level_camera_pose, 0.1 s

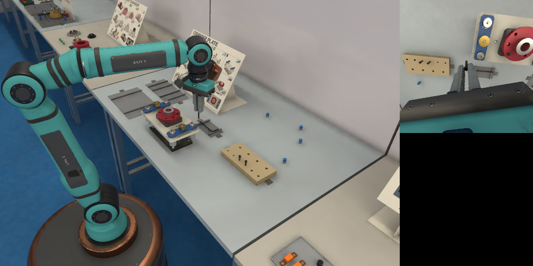R -8 649 1032, 1 100 -1, -80 1 60, 9. Base. Camera 1700, 0 59 80, 100 1 0
R498662508501600499420501560009 B500500500

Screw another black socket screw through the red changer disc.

R480662516500600500400500509008
